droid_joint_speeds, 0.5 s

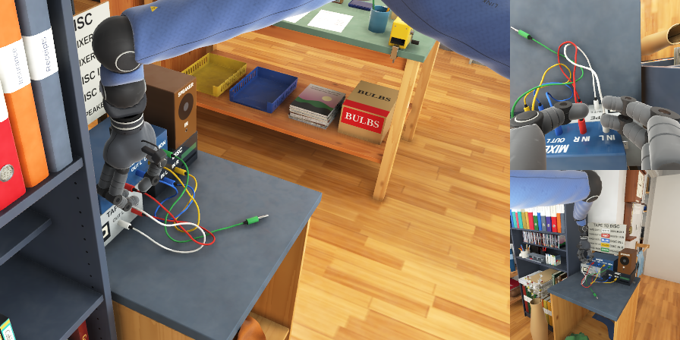R joints 102 20 -118 73 -73 14 63, 936 -168 144, 2 -7 -100, 19 98 -7, 18, tips 0 -21 159, 15 19 160, -15 19 160. Torso joints 720. Base. Camera 370 527 873, 32 -74 -60, -89 -44 7

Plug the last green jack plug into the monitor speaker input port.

[-0.01, 0.29, 0.07, 0.31, 0.01, -0.07, 1.13, 0.86, 0.000, 0.000, 0.000, 0.000, 0.000, 0.000, 0.000, 0.000, 0.000, 0.001, 0.000, 0.000, 0.000]
